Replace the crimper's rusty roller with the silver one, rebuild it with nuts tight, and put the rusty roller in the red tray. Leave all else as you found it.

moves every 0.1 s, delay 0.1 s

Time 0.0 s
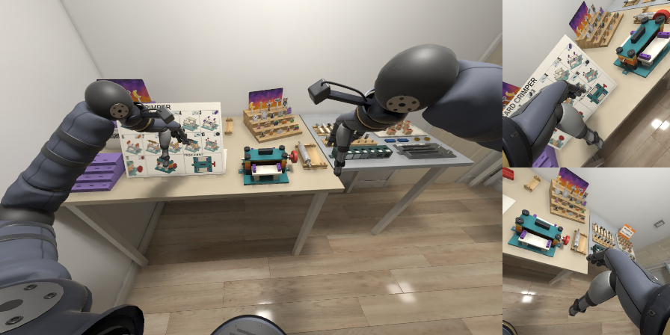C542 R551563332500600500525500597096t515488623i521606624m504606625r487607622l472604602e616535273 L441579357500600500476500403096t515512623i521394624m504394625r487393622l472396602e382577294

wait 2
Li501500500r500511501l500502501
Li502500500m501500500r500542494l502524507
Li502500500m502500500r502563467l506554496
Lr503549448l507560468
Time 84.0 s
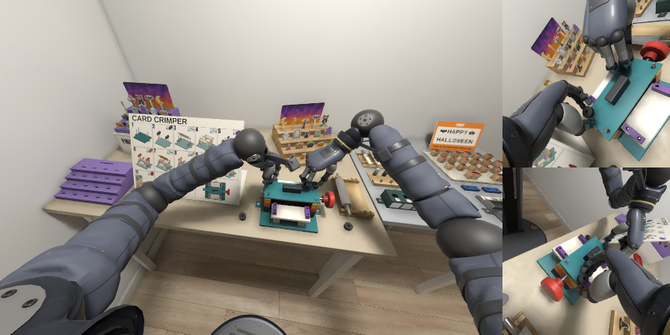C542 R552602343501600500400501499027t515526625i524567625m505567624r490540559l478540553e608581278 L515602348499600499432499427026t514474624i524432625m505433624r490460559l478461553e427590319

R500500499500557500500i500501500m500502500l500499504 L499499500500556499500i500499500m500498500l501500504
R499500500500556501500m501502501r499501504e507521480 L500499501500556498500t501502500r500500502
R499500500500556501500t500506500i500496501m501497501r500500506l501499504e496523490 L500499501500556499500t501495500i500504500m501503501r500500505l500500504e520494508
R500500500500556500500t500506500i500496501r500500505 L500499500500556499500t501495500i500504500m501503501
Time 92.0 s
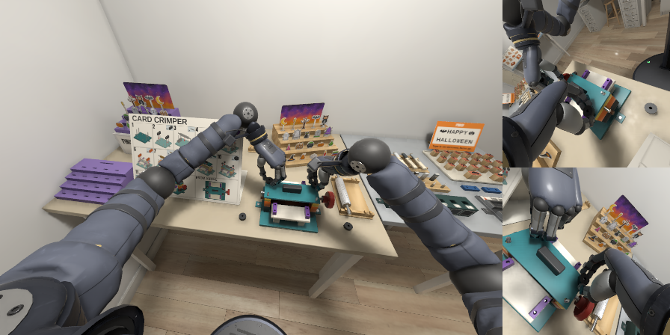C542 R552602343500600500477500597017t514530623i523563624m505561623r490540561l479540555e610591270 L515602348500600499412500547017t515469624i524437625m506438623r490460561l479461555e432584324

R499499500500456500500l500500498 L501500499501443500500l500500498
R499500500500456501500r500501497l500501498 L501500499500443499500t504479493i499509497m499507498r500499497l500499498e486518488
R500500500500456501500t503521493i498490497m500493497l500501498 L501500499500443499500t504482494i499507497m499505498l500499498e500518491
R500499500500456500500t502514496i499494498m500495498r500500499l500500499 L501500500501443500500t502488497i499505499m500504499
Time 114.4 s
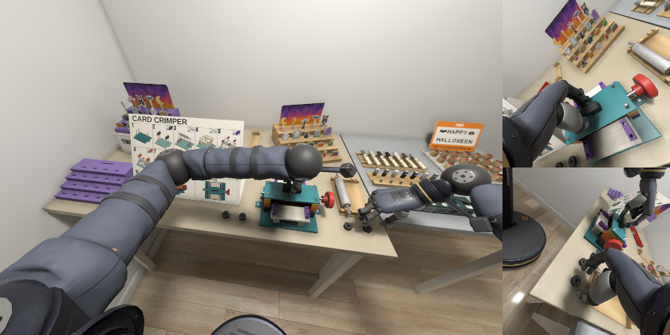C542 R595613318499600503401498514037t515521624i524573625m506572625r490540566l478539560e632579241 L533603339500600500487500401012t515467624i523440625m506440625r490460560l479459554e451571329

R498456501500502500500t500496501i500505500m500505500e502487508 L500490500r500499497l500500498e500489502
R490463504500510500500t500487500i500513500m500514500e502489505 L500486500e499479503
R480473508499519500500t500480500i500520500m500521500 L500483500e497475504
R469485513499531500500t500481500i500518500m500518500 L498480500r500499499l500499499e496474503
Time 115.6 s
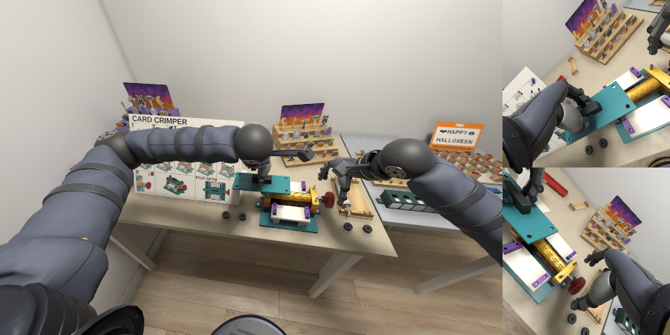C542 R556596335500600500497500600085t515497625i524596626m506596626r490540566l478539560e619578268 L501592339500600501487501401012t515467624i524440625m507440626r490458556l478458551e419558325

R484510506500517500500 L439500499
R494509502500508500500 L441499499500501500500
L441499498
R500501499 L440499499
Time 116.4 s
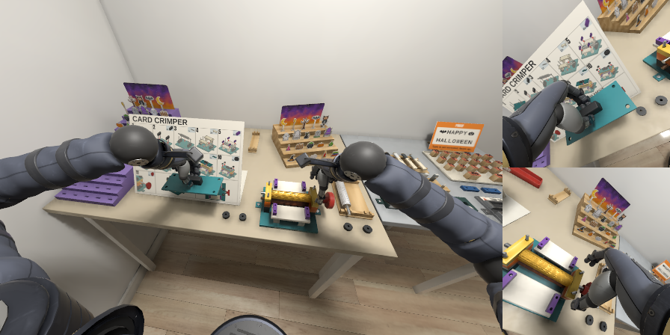C542 R551599337500600500514500599085t515497625i524596626m506596626r490540566l478539560e613580273 L448592339500600500486500401012t515467624i524440625m507440626r490458556l478458551e371555281

L440499499e479490435
L442503499e486492440
R500500500 L445510500
L461523500
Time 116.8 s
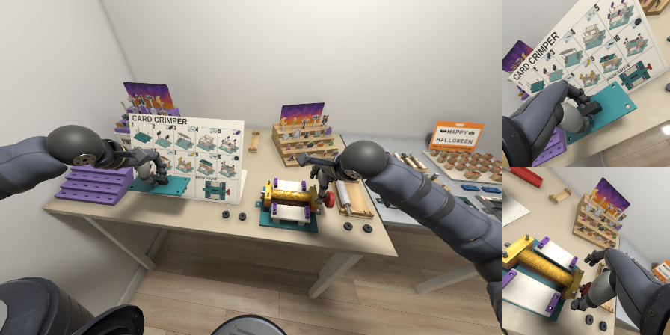C542 R551598337500600500514500599085t515497625i524596626m506596626r490540566l478539560e613580274 L422594339500600500486500401012t515467624i524440625m507440626r490458556l478458551e364551254

L481539499
L494546500
L499546501
L501538500
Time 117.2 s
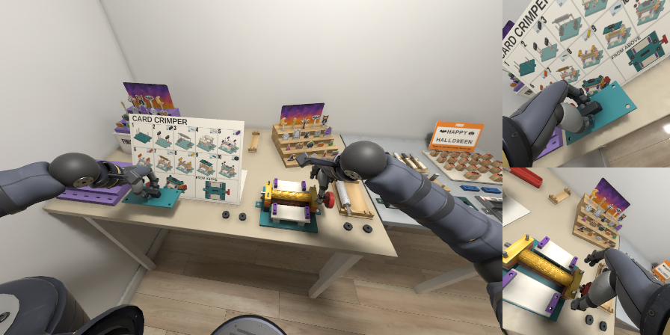C542 R551598337500600500514500599085t515497625i524596626m506596626r490540566l478539560e613580274 L417612339500600500486500401012t515467624i524440625m507440626r490458556l478458551e364549252

L501527499
L501514499
L501505499
hold
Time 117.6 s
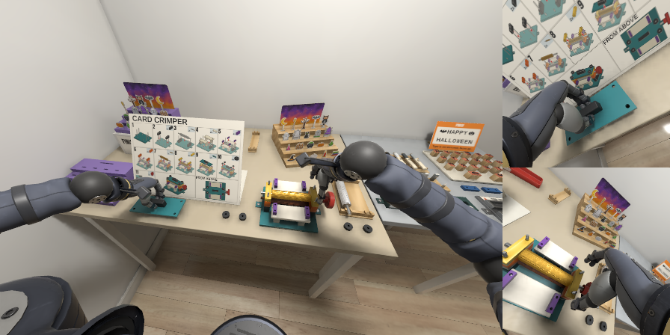C542 R551598337500600500514500599085t515497625i524596626m506596626r490540566l478539560e613580274 L417621338500600500486500401012t515467624i524440625m507440626r490458556l478458551e364549254

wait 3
L500498500
hold
L500498500
hold
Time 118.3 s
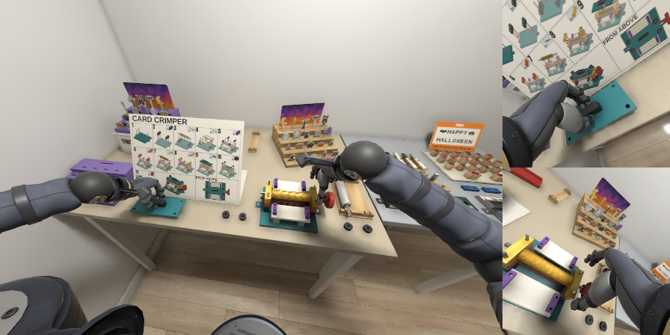C542 R551598337500600500514500599085t515497625i524596626m506596626r490540566l478539560e613580274 L417620338500600500486500401012t515467624i524440625m507440626r490458556l478458551e364549254

hold
R500506500 L500506499
R500513500 L500512499501501501500
R500516499 L500512500
R500515500 L500509500t502483495i499508497m499510496
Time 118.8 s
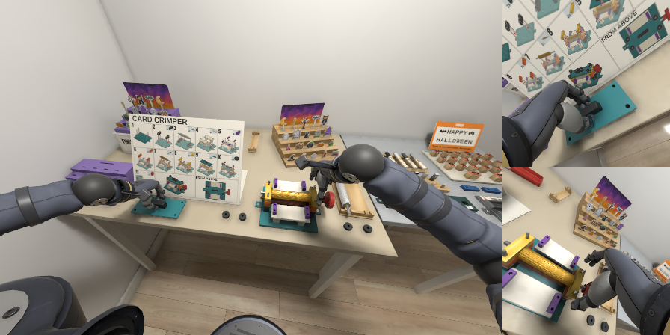C542 R551602337500600500514500599085t515497625i524596626m506596626r490540566l478539560e613582272 L417624338499600501485501401012t515467624i524440625m507440626r490458556l478458551e365550255

R500514500 Lt501494499i500503499m500503499
R501513499t500503500i500497500m500497500 Lt500501500i500499500m500499500
R501508499t500504500i500496500m500496500 Lt500502500i500498500m500498500
Rt500504500i500496500m500496500 Lt500503500i500497500m500497500
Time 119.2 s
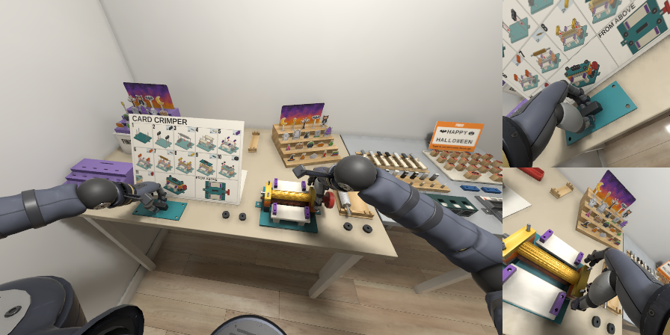C542 R551608337500600500514500599081t515499625i524594626m506595626r490540566l478539560e613585271 L417625339499600501485501401016t516469624i524438625m507439626r490458556l478458551e364550256

Rt500504500i500496500m500495500 L500501500t500504500i500496500m500496500
Rt500503500i500496500m500495500 Lt500509499i500492500m500491499r500500503l500501501
Rt500503500i500496500m500495500 Lt500510499r500501504l501503503
Rt500503500i500496500m500495500 Lt499509500i500495500r500502507l501502505
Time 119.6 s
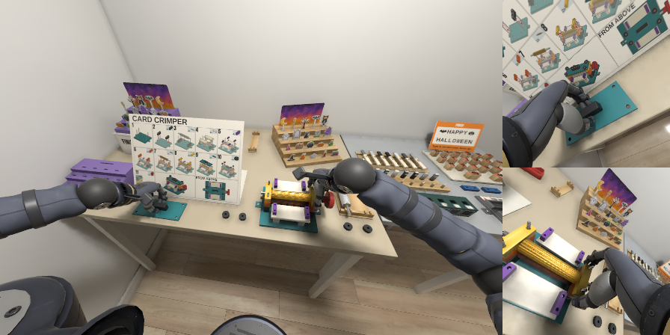C542 R551608337500600500514500599071t515503625i524589626m506589626r490540566l478539560e613585271 L417625339499600501485501401028t515475624i524432625m507432625r490458558l478459552e364550256

Rt500499500i500496500m500500499 Lt499506500r500500504l500501503
Rt500504500i500499500m500498499 Lt500502500r500500504l500500502
Rt500514500i499495500m500494499r500500498l501501498 Lt500499500r500501504l501500504
Rt501523499i499491500m500489499r500500497 Lt501491499i499503499m499503499r500501502l501500503
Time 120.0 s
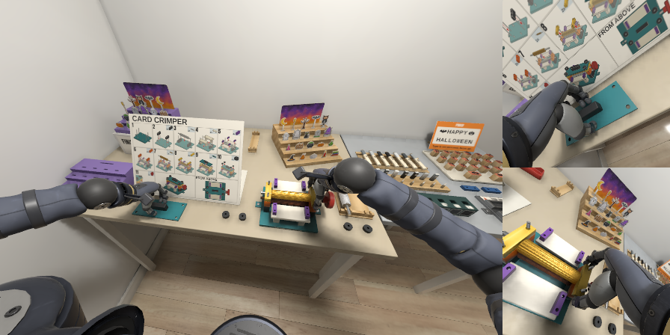C542 R551608337500600500514500599069t515504625i524588625m506588625r490540566l478539559e613585271 L417625338499600501485501401037t515481624i524429625m507429625r490459564l478461556e364550256

Rt501523499i499489500m500488499r500500497l501500497 Lt501482498i499507499m499507498r500500498l501499499
Rt501524498i499487499m500487498r500500497l501500497 L500498500t502478495i499510498m499510497
Rr500500497 L500489500t499505501i501496501m500497501r500500502l500500501
Rr500500497l500500498 L501479500t499513502r500500502
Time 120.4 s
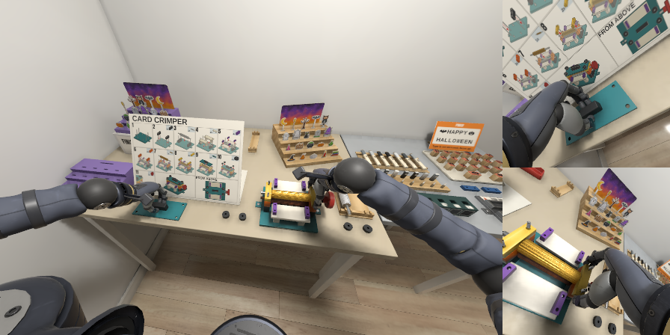C542 R551608337500600500514500599067t515505625i523587625m507587625r490540562l479539556e614585271 L417625338499600501485501401015t516465622i523436624m506435623r490459563l479460557e364549255

Rr500500497l500500498 L501468500t499515503i501493501m501493502r500500502e498500488
R500499500 L500461499t500505501i500498500m501498501
R500495500r500501498l500501498 L500458500
R500490500 L503459500t500502500i500496500m500496500
